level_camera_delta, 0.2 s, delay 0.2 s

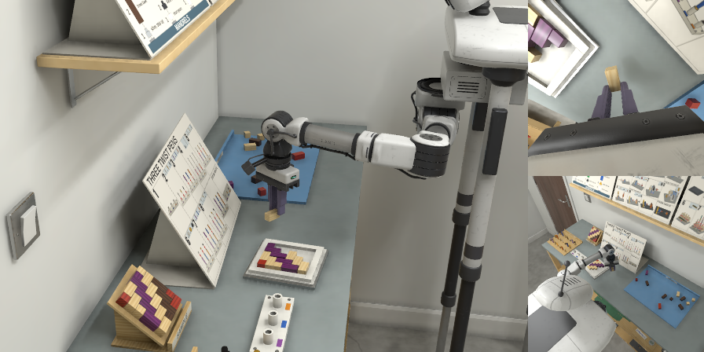R 40 849 1607, 1 100 0, -69 1 73, 18. Base. Camera 1780, 0 43 90, 100 -1 0

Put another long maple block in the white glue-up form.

R519506398499447500482 B500500500
